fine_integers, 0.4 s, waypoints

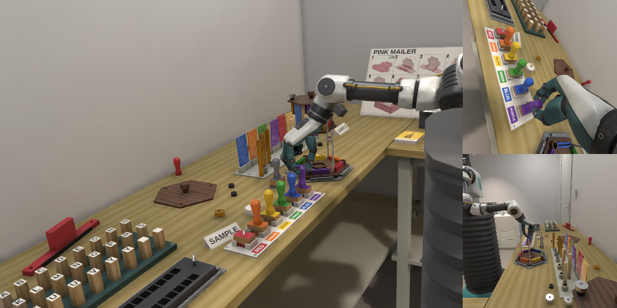R 457 -428 85, -1 -1 -100, 87 49 -1, 15, tips 14 31 124, 24 61 126, 6 61 125, -10 40 63, -21 40 57. Base. Camera 146 743 546, 38 -87 -32, -92 -37 -10
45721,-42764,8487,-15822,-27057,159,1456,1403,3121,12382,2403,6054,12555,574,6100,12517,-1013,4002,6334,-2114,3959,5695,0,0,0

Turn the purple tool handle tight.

45688,-42698,8129,-23697,-20550,112,27,1803,5521,11482,2103,4654,12055,574,4800,11917,-1002,3992,5865,-2085,3961,5355,19,-2,-2
